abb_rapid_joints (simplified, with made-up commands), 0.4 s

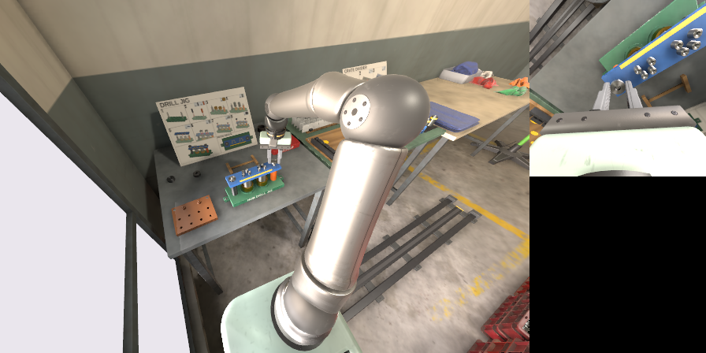R joints 53 21 47 103 -18 63 -155, 500 -119 130, 1 -1 -100, 41 91 0, 27. Torso joints 407. Base. Head -22 46. Camera 7 120 599, 64 -26 -72, -37 -93 0
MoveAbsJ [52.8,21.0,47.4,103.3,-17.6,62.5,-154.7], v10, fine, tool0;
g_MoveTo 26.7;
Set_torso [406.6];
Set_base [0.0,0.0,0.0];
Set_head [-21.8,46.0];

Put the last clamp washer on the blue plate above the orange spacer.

MoveAbsJ [52.2,21.7,47.0,104.3,-18.3,61.0,-154.0], v30, fine, tool0;
g_MoveTo 13.9;
Set_base [0.1,-0.1,0.0];
Set_head [-21.7,46.0];
